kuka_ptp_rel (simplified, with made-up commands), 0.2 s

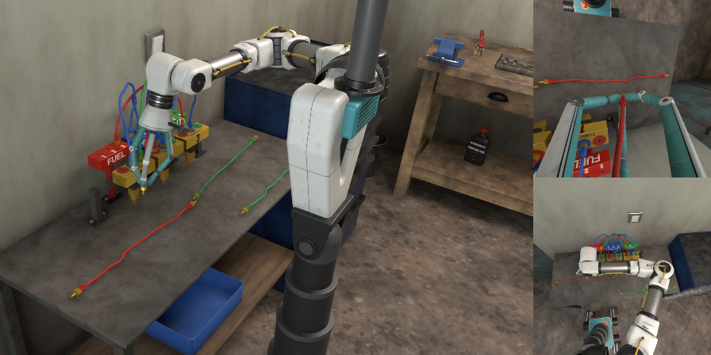R joints 79 38 -88 123 79 -74 26, 481 14 186, 4 29 -96, 50 82 26, 8, tips 0 -8 198, 10 6 199, -10 6 199. Torso joints 439. Base. Camera -290 876 929, 38 -76 -53, -87 -49 8

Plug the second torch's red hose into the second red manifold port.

PTP_REL {A1 5.01, A2 1.60, A3 2.67, A4 0.84, A5 5.72, A6 -4.30, A7 9.84}
GRIP(6.0)
SET_thumb({thumb_x 0.0, thumb_y 1.0, thumb_z -0.5})
SET_middle({middle_x 0.4, middle_y 1.1, middle_z -0.2})
SET_torso({t1 -1.1})
